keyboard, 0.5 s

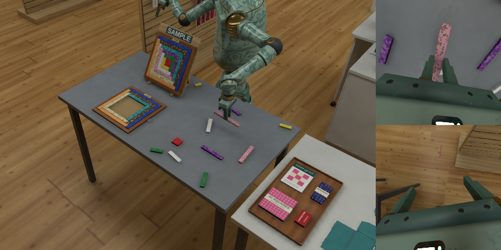R -204 1158 2556, -34 93 16, 36 -3 93, 110. L 210 1211 1409, 5 100 -3, -54 0 -84, 20. Base. Camera 1313, 0 67 74, 100 0 0

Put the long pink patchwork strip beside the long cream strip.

L> a67 w16 i2 e17 j2 x9
